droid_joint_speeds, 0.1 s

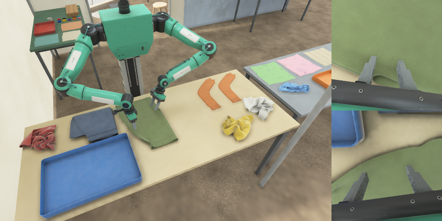R joints 65 36 -91 99 -113 78 -34, 543 -150 845, 0 0 -100, -99 -17 0, 75. L joints 73 36 -113 117 48 -42 27, 444 38 843, 15 -44 -88, -94 -34 1, 41. Torso joints 721. Base. Camera 1457 -233 1870, -66 23 -72, 36 93 -2

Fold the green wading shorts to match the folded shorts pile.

[0.04, -0.23, 0.08, -0.41, 0.16, -0.02, -0.14, 0.37, 0.39, -0.12, -0.24, -0.44, 0.83, 0.35, -0.74, 0.58, -0.001, 0.000, 0.000, 0.00]
